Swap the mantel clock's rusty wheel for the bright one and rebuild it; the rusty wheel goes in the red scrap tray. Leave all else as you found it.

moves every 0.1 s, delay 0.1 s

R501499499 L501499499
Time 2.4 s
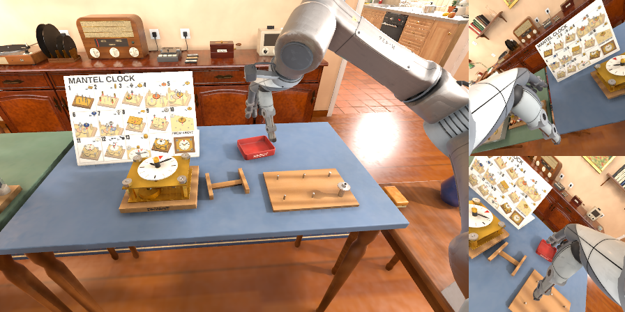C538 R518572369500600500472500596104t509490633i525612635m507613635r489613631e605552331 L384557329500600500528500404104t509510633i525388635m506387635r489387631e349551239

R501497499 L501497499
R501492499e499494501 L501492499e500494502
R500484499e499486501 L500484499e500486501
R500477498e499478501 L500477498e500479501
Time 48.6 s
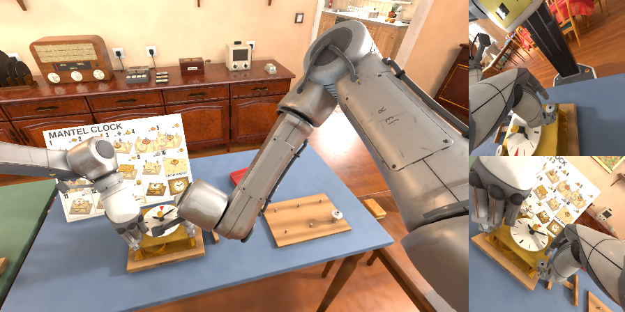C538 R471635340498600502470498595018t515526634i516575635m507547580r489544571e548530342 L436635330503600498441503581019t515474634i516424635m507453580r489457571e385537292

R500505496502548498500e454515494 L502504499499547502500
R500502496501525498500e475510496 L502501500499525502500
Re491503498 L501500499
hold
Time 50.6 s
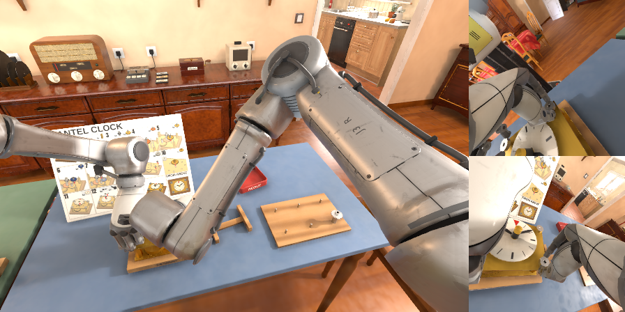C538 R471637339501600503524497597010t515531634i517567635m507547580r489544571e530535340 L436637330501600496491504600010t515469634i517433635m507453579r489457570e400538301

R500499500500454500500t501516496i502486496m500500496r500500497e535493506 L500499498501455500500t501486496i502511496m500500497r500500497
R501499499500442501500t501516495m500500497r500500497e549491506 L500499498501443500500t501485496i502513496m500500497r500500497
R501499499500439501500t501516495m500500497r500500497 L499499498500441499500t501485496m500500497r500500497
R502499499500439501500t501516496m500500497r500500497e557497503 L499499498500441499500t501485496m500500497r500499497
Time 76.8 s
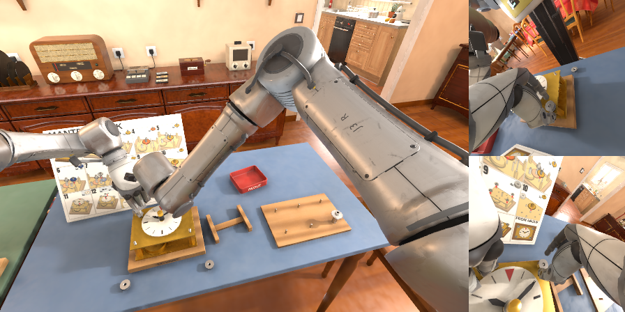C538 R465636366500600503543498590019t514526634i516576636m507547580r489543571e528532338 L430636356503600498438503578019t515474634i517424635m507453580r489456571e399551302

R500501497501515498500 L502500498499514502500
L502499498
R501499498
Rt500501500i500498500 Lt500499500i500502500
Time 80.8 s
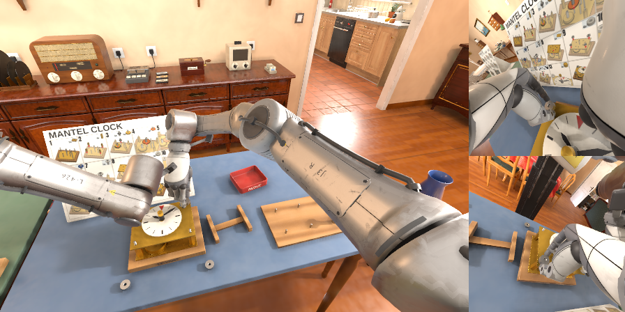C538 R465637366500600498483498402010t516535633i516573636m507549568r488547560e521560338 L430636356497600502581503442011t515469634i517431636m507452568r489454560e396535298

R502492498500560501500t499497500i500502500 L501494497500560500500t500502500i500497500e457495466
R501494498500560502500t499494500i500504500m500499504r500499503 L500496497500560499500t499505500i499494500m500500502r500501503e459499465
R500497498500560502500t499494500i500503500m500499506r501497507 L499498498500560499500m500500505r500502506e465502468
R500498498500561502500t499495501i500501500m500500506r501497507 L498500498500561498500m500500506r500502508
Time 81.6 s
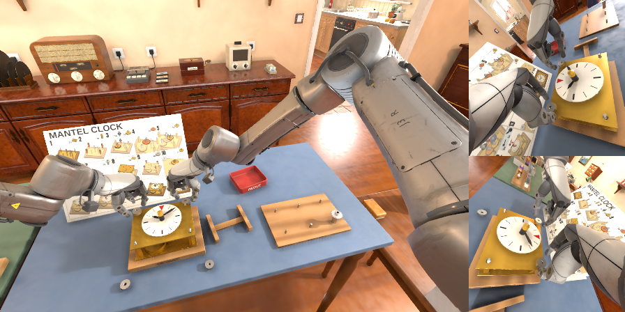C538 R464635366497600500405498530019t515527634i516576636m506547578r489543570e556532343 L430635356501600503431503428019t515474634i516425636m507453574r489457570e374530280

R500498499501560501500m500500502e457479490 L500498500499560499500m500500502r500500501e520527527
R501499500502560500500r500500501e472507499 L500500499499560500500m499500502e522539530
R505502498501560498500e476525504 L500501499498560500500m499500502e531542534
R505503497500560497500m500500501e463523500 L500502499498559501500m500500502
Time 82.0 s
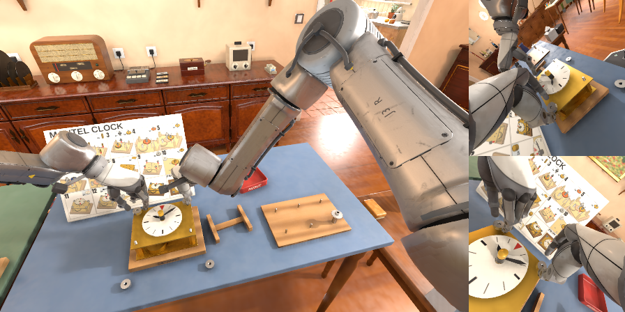C538 R464634367496600502460497592019t515526634i516576636m507547579r489544571e544523340 L430635356503600502400503505019t515474634i516425636m507453576r489457571e381538289

R503504497500560497500e449517493 L502503499498560501500m500500502e551538537
R501505497501560498500e445518489 L502504499499560501500m500500502
R499506496501556498500e451523489 L501505499498556501500m500500502
R500504495501536498500e467518492 L502503499498536501500m500500502
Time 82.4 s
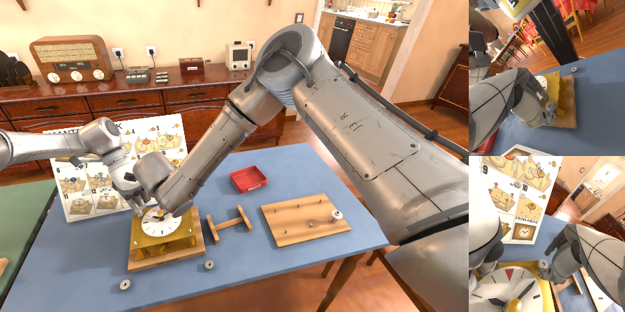C538 R465636366500600503543498590019t515526634i516576636m507547580r489544571e527530338 L430636356503600499438503578019t515474634i516425636m507453579r489457571e399551301

hold
hold
hold
Rt500501500i500498500 Lt500499500i500503500
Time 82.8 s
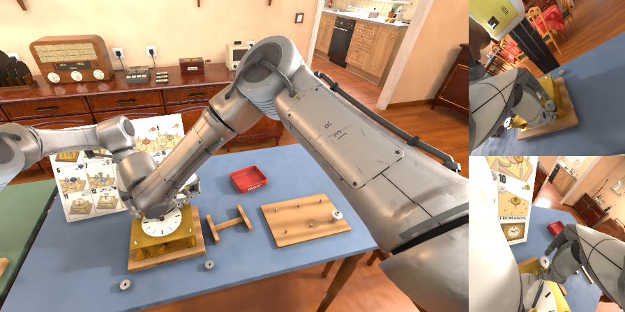C538 R465637365502600503561497579019t515526634i516576636m507547580r489544571e519534336 L430637356502600497456504590019t515474634i516425636m507453580r489457571e408554306

R501499500500501500500t501504500i500495500 L501499498500501500500t501495500i501507500
R501499500i500494500
R501499499500500500500t501504500i500494500 Lt501496500i501507499
R501499499t500504500i500494500 Lt501496500
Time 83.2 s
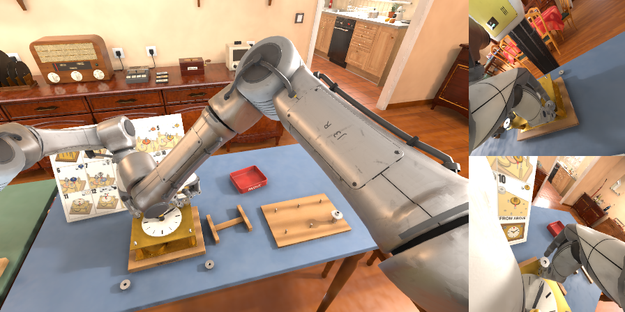C538 R465637366502600503562497579013t515529634i517571636m507547580r489544571e519534336 L430637356502600497457504590012t515470634i517431636m507453580r489457571e408554306

Rt500501500 Lt500501500i500501500
Rt500504499i500495498m500500499r500500499 Lt500495498i500507498m500500499r500500499
R501499499500496500500t501510497i502489496m500500497r500500497 L501499499500496501500t501488497i502513496m500500497r500500497
R501499500500477500500t502517495i503484494m500500496 L500499499500476501500t501483495i502518494m500500496
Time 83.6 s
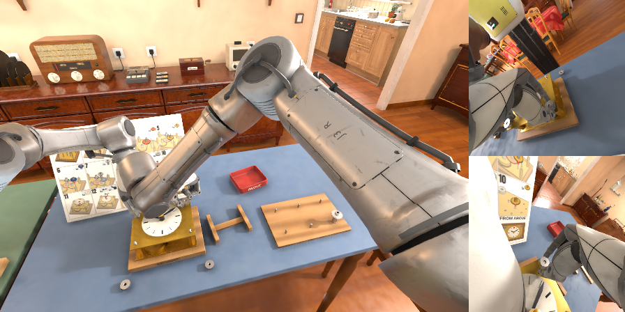C538 R465637366502600503561496579011t515530634i516568635m507547580r489544571e519534336 L430637356502600497457504590010t515469634i517432635m507453580r489457571e408554306

R501499500500455500500t501516495r500500497e532489509 L500499498501454500500t501484496r500500497
R501498499500443500500t501517495m500500497r500500497 L500499498501443500500t501485496m500500497r500500497
R501498499500440501500t502518495m500500497r500500497e549492511 L500499498501441499500t501485496m500500497r500500497
R501499499499440501500t502517495m500500497r500500497 L500499498501440499500t501484495i503516495m500500497r500500497
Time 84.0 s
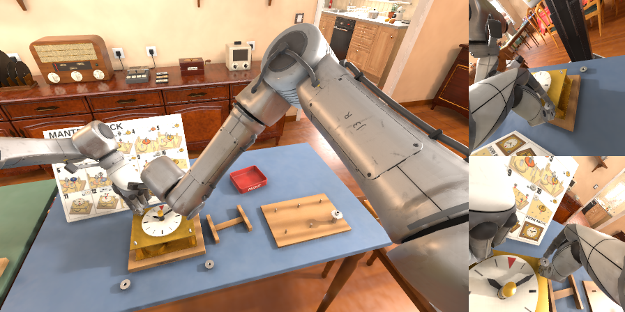C538 R464637366501600504503496600009t515531634i517566635m507547575r489544567e530531339 L430637356501600498412502547009t516468634i517434635m507453575r489457567e394551299

R502498499499441501500t502517496i502487496m500500497r500501497e554503509 L500499498501440499500t501484495m500500497r500499497
R502499499499441501500t502517495m500500497r500501497 L500499498501440499500t501484495m500500497r500499497
R502499500499440502500t502517495m500500497r500501497 L500499498502440499500t501484495m500500497r500499497
R502499500499440502500t502517495m500500497r500501497 L500499497502441499500t501484495m500500497
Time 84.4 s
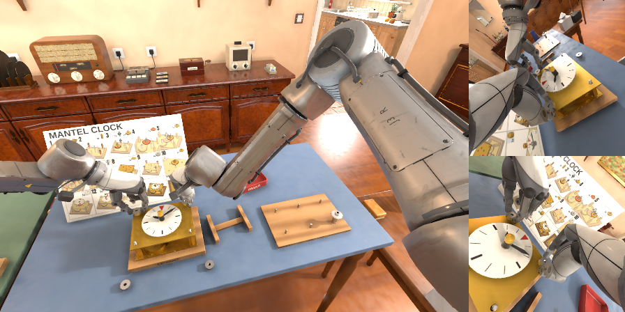C538 R464637366499600503427498568009t515531634i517566635m507547572r489545563e550530342 L430637356502600500407502464008t516468634i517433635m507453572r489456563e376543284

R503499500499440501500t502517495i502486495m500500497 L501499498501441499500t501485495m500499497r500499498
R502499501499441501500t502517495m500501498r500501499e494517503 L502499498501441499500t501485495e521465511
R502499501499441501500t502516495m500501498r500501499 L502498499502440500500t501485495r500498499e525476517
R502499501499440500500t502516495 L502498499501440501500t501484496m500499499e518498517
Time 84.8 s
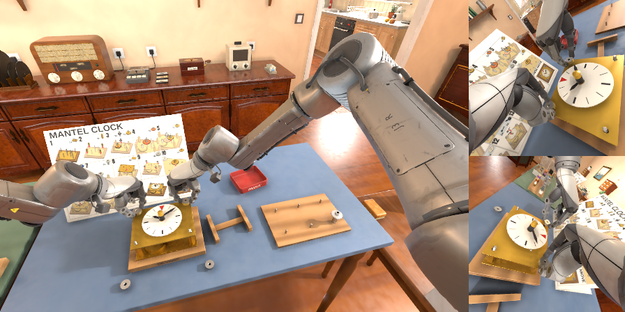C538 R464637366497600501401497490009t516532634i517566635m507548568r489546561e556534343 L430637356502600503465504406009t516468634i517434635m507452568r489455561e376529282

R501498501499440500500t502516495e457536501 L501499497500440502500t501483495i502514495e514516519
R500498500499440500500t501515496i502484495e449545498 L501499496499441502500t501482495
R501499501499441499500t501515496 L502499497499441502500t501483495
R501499500500441499500t501514496e433552485 L503499498500441502500t501484495i502516494
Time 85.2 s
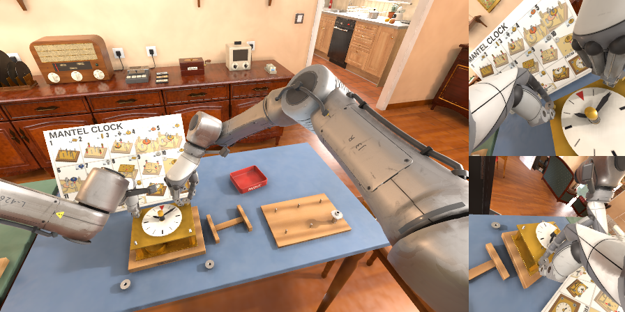C538 R465637366497600498443497418008t516534633i517568635m507548567r489546560e541547344 L430637356500600503547503412009t516468634i518434635m507451568r489453560e384532289

R500499500500445498500t501512496 L502499498500444502500t501484495
R501499499500465498500t501512496 L503499498499464502500t501485496
Rt501510497 Lt501485496
R501499498501497499500t501510497 Lt501485496
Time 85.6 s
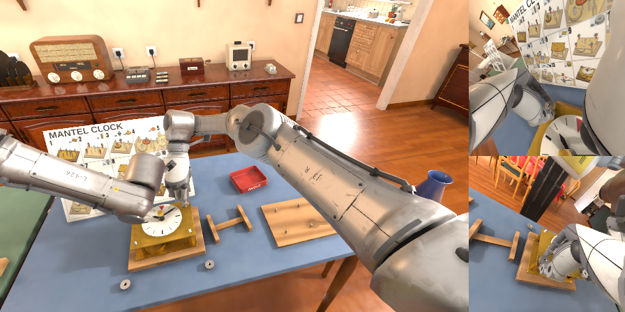C538 R465637366500600496501496400008t516535633i517570636m507548567r489546560e519562337 L430637356498600502590503457009t516467633i517433635m507451568r489453560e398534299

Rt501511497 Lt501485496
Rt501511497i503481494 Lt501486496
Rt500508498i502485496 L502499499500500501500t500490497i501513496
R502498499500499500500t500503499i500495499 L502499499500498501500t500496499i500505499
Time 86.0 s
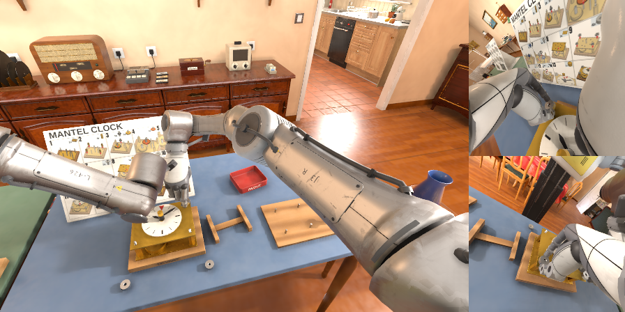C538 R464637366500600497502497400008t516535633i517569636m507548567r489546560e518562337 L430637356497600501591503458009t516467634i517433635m507451568r489453560e398535299

R502498499500502500500t500499500i500501500 L501498499500501500500t500501500i500499500
R502496499501522500500 L501496499499522500500e487493491
R502493498501544500500t500499500 L500493499500545500500t500501500i501500500e472489480
R502491498500557501500t500499500i500500499 L501492498500557500500t500501500i500499500e461489471
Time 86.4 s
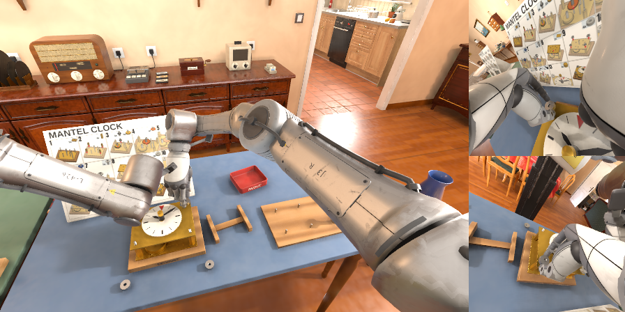C538 R465637366501600497483497401010t516534633i517572636m507548567r489546560e521560338 L430636356497600501581503441012t515469634i517431636m507451568r489453560e397533298

R501492498500561501500t500497500i500502499 L501493497500560499500t500502500i500497500e455495465
R501495498500561502500t499494500i500505499m500499504r500499503 L500496497500560499500t499505500i499494500m500501504r500501503e451508461
R500497498500560502500t499494501i500504500m500499506r500499506 L499498498500560499500m500502507r500501506
R500497499500560502500m500500508r500499507 L498500499500560499500m500502508r500501506
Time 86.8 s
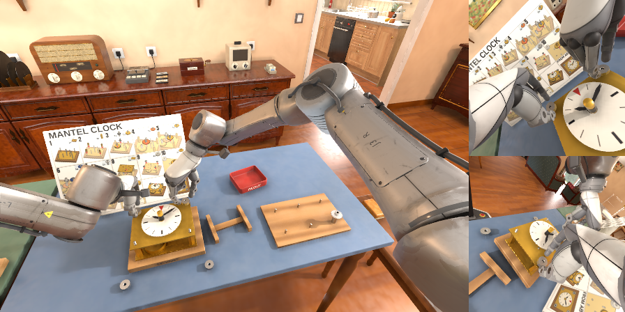C538 R465635366499600498415498447015t515530633i517575635m507548569r489546561e548546344 L430634356498600502510503401016t515472634i517427636m507452570r489454562e380531286

R500497499501560502500t500498501m500500507r500499506 L499499499500561498500m500501508r500501506
R501498498501560502500t500499500i500499500m500500506r500499505 L499499499500560498500m500500502r500502505
R500498497501560502500t500499500m500500502r500499504 L499498499500560498500m500500502r500502504e513500514
R499498498501560501500m500500502e455461487 L499498500500560498500m499500502
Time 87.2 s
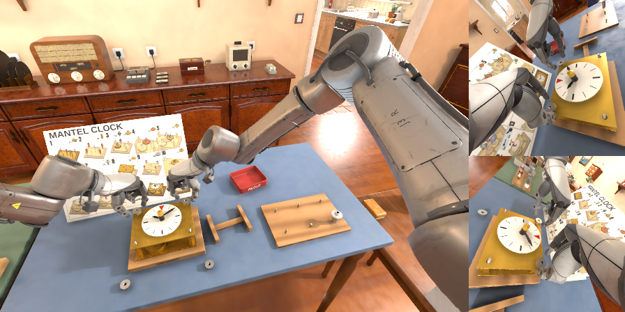C538 R464634366497600500405498530019t515527634i517576635m507547578r489544569e556532343 L430634356500600503431503428018t515473634i517425636m507453577r489456570e374530279

R500499500501560501500e457479490 L499499499499560499500e518529526
R502500501501560499500e469505498 L499499499498560500500e522540530
R503501499501560498500m500500501e473522503 L499501499498559501500m500499501e530543534
R505504497500561497500 L501502500498560501500
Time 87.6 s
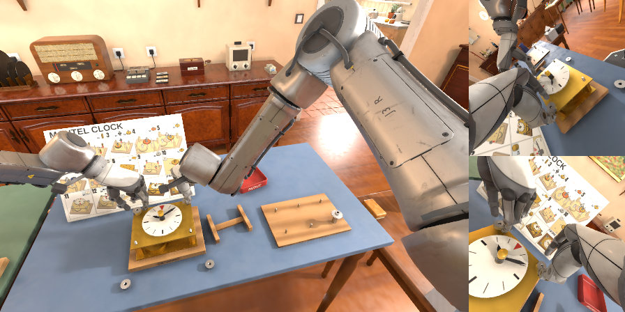C538 R464634367497600502460497592019t515526634i517575635m507547579r489544571e543523340 L430634356503600501400503505018t515474634i517424636m506454579r489457571e381538288

R503504497501560498500 L502503499498560501500e552537538
R500505497502560498500 L502504499498560501500
R500505496501556498500e450522489 L501505499498556501500
R500504496500536498500 L502502499499536501500
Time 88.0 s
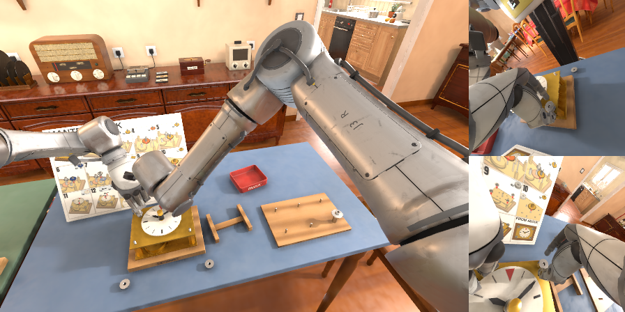C538 R465635366500600503543498590019t515526634i517575635m507547580r489544571e527530338 L430635356503600498438503578019t515474634i517424636m507453580r489457571e398550301

R501501497500515498500
hold
hold
R500499499t500502500i499499500 L501499499500501501500i500503500
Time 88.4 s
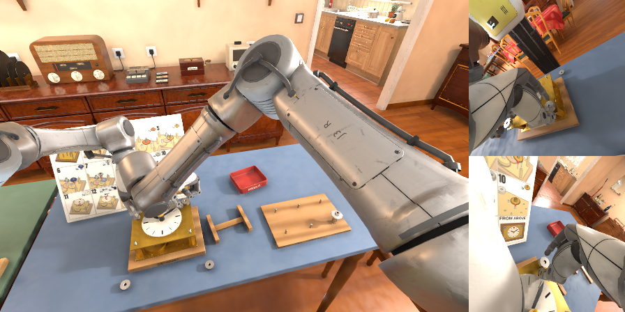C538 R465637366502600502562497579019t515526634i517575635m507547580r489544571e519534336 L430637356502600497456503590019t515474634i517424636m507453580r489457571e407554306

Rt501505500i500496500 Lt501496501i500506500
Lt501493501
Rt501504500i500495500 Lt501496500i500506499
Rt500499500i500495500 Lt501495500i500505500
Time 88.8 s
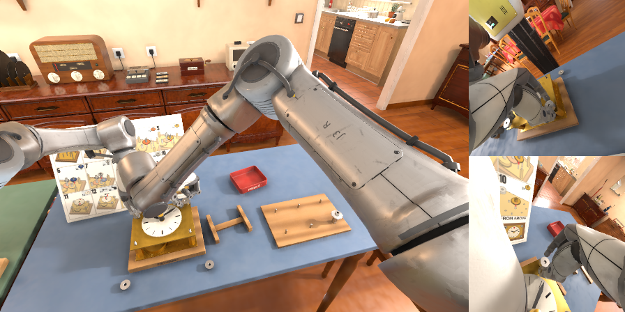C538 R464637366502600502562497579013t515530634i517572635m507547580r489544571e519534336 L430637356501600497457503590012t515469635i517430636m507453580r489457571e408554306

Ri500495500 Lt500497499i500504499
Rt500502500i500499500 Lt501491498i501509498m500500498r500499498
R501499499501496500500t501509498i501493498m500500499r500500499 L501499498500496500500t501486495i502513495m500500496r500500497
R501499500500477500500t501515496i502488496m500500496r500500497 L500499498500476500500t501485495i502514495r500500497
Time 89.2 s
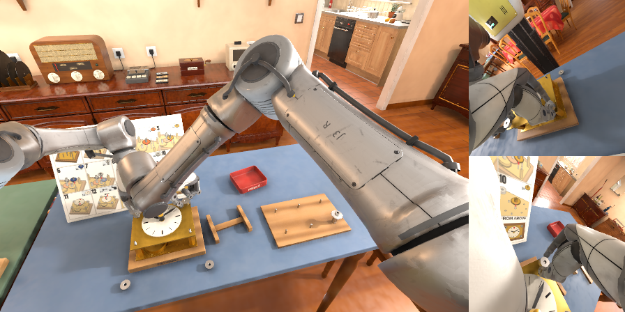C538 R464637366502600503561497579012t515530634i517569636m507547580r489544571e519534336 L430637356501600497457503590010t515468634i517432636m507453579r489456570e408554306

R501499500500455500500t501517495i502485495e531490509 L500499498500455500500t501483495i502515495m500500497r500500497
R502499499500443500500t501518495i502485495m500500497r500500497e543488511 L500499497501443500500t501483495i502516495m500500497r500500497
R503499499500441501500t502518495i502488496m500500497r500500497 L500499497501441499500t501483495m500500497r500500497
R504499499499441501500t502518495m500500497r500500497e556499512 L500498498501440499500t501483495i503517495m500500497r500500497
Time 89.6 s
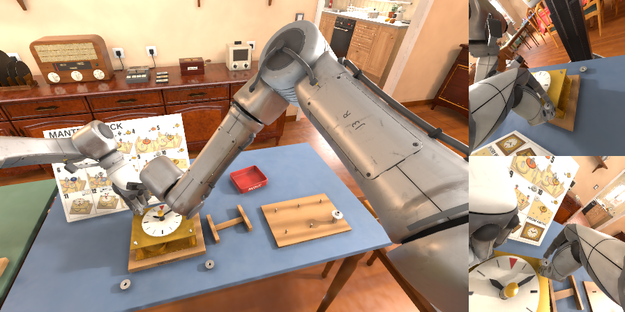C538 R464637366501600504502496600009t515531634i517565634m507547576r489544568e529530338 L430637356501600499412502547009t516467634i517433635m507452575r489456566e394550299

R504499500499441501500t502518495m500500497r500500497e554502509 L500499498501440499500t501483495m500500497r500499497
R504499501499440501500t501518495m500500497r500501497e550507507 L500499498501440499500t501483495m500500497r500499497
R504499502499440501500t501518495m500500497r500501497e543510505 L500499497501440499500t501483495m500500497
R504499502500441501500t501518495m500500497r500501497 L501499498501441499500t501483495m500500497r500499498
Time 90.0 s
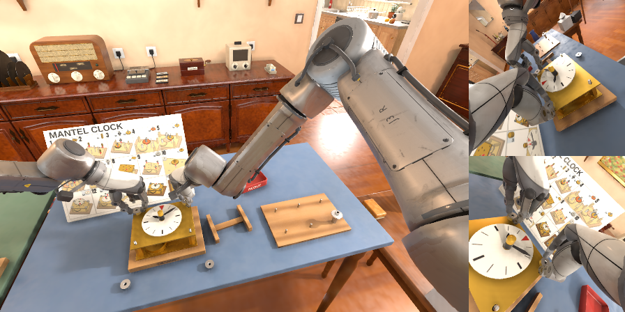C538 R464637365499600502427498568009t515532634i518565635m507547572r489545564e549529342 L430637356502600501407502464008t516467634i517433636m507452571r489455562e376542285

R504499503500441501500t502518495m500500497 L502499498502441500500t501484495m500499497
R503499503499440501500t502518495m500501497r500501498 L502499498501440500500t501484495r500499499
R502499504499440501500t502518495 L502498499501441500500t501483495r499499499e527474518
R501499504499441501500t502517495r500501499 L502499499501441501500t501483495e518497517
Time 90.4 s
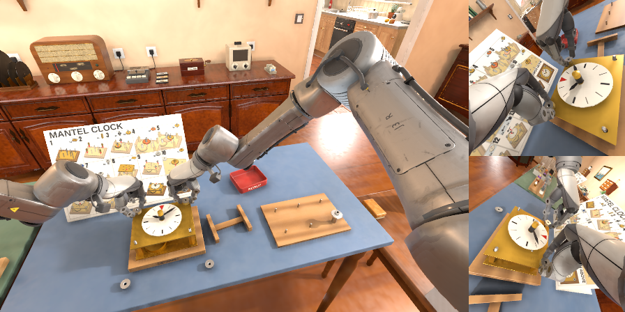C538 R464637365498600501401498490009t516532634i518566635m507548568r489546561e555534343 L430637357502600503465503406009t516467634i517433636m507451568r489454561e377529282

R500498503499441500500t502517495e458537502 L501499498501440502500t501482495e510522517
R499499503499441499500t502517495e450545498 L501500497500440502500t501481494i502515494e517526523
R499499503500441499500t502516495i501485495 L501500497499441502500t501482494
R499499501500440499500t501515496e433551484 L502500498499441502500t501483495i502516494e543510535
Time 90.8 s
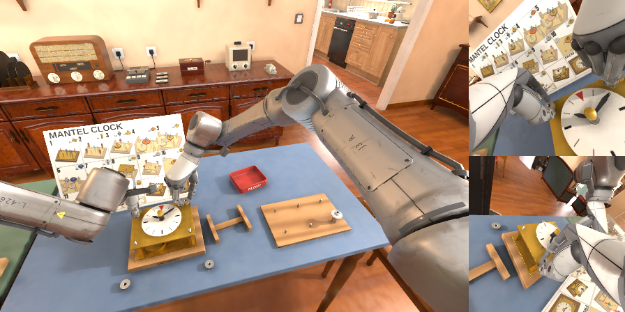C538 R465637366498600498442497419008t516535634i517568635m507548568r489546560e541546344 L430637356499600503548503412009t516467634i517433635m507451567r488454560e382533288

R500498499500444499500t501512496 L502499498500444502500t501483495
R500499499500465498500t501511497i503483495 L502499497500464502500t501483495
Rt501511497 L502499497499486502500t501483495
Rt500511497 Lt501484495
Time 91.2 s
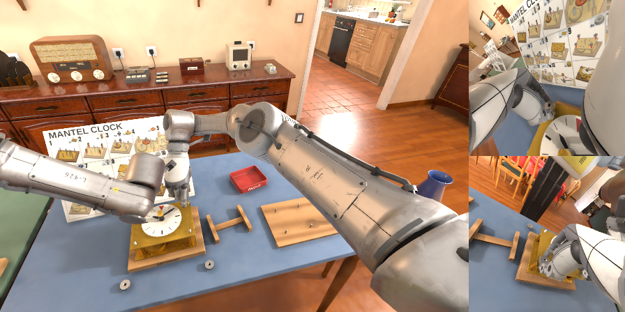C538 R464637366500600497501497400007t516536633i516570636m507548568r489546560e519561337 L430637356498600502590503457009t516467634i517433635m507451567r488454560e396537298

R501498498t500511497 Lt501484495
Rt500511496 Lt501485495i503518494
R501499498500500500500t500511496i503481494 Lt501485495
Rt500511496 Lt500485495
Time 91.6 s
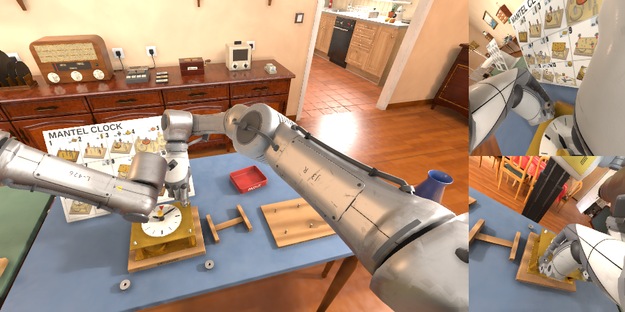C538 R464637366501600497502497400007t516536633i517570636m507548568r489546560e518562337 L430637356496600501591504458008t516466634i517432635m507451567r488454560e397537299

Rt500511497 Lt501485496
Rt500509498i501487496 Lt500489497i502514496
R501499499501499500500t500503499i500495499 L501499498500499500500t500496499i501505499
R501498499501501500500t500500499i500501500 L501499498500501500500t500501500i500499500
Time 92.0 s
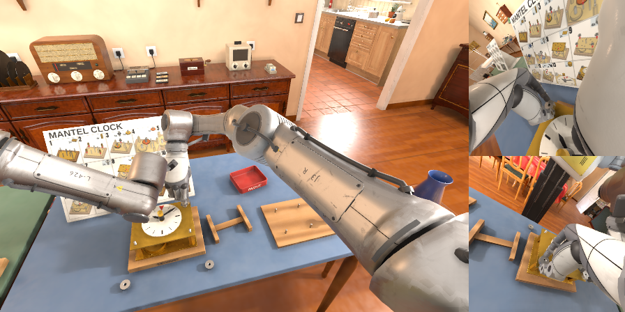C538 R464637366501600497502497400007t516535634i517570635m507548568r489546560e518562337 L430637356496600501591504458009t516466634i517432636m507451567r488454560e397537299

R501496499501521500500t500499500 L500497499500521500500e489493492
R502494498501544501500t500499500i501500500 L500494499500545500500t500501500
R503492498500558501500t500499500 L501492498500557500500t500501500i500499500e460490470
R502491498500561502500t499497500i500501500 L501493497500560500500t500502500i500497500e457494465
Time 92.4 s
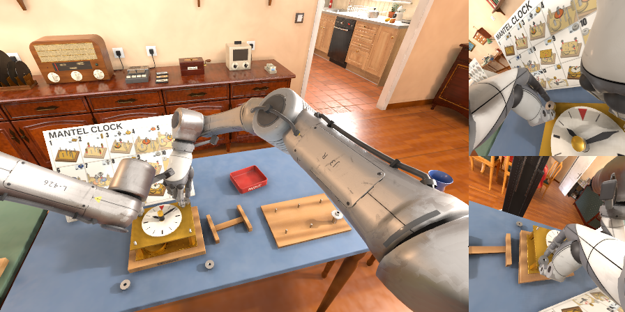C538 R465636366500600498464498407010t516534633i517573636m507548568r489546560e528556341 L430635356497600502567504426011t515468634i517431636m507451567r488454560e392534295

R501494499500561502500t499494500i500504499m500499504r500499503 L500496498500561499500t499505500i500494500m500501503r500501503e459498464
R500497498500560502500t499494501i499504500m500499506r500498506 L499498498500561499500m500502507r500501506e465501467
R500498498500560502500t499495501i499502500m499500506r500497507 L498499498500561498500i499497500m500502508
R500498498500560502500m499500507r500498507 L499500498499561498500t500502500m500501508r501501506
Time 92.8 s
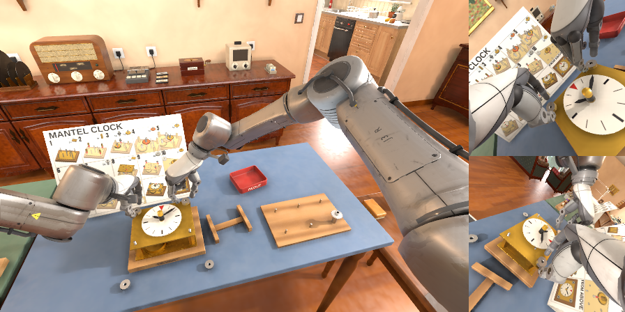C538 R464635366499600499406499467017t515528634i517576636m507547572r489545564e553543344 L430634356498600503488503401018t515473634i517425636m507453572r488455564e376531282

R500498498501560502500m499500506r500499505 L499499499500560498500m500500503r501501505
R500498499501560502500m500499504 L499498500500560498500m500500502r501501505e514500515
R500498499501560501500m500500502r500500502e454459486 L499498500500560499500m500500502r500501503e519510523
R500498500502561501500m500500502e455477489 L500498499499561499500e519528527
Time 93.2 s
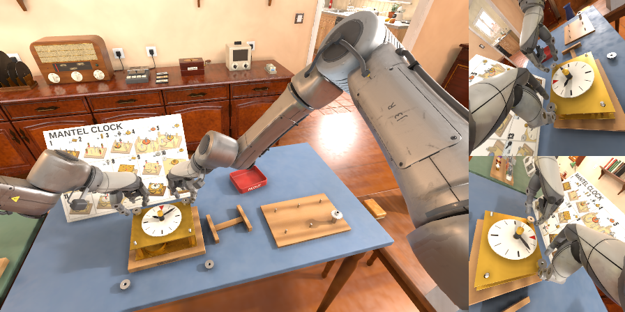C538 R464634366497600500413497549019t515526634i516576636m507547578r489543570e553527341 L430634356501600503417503444019t515474634i516424636m507454577r490456571e375530281

R502499500502561499500e467503497 L499500498498560500500m500499502e521541530
R504501499501560498500e473521502 L499501499498560501500
R505503498500560498500 L500502500498560501500e543541538
R503504497501560498500 L502502500498560500500
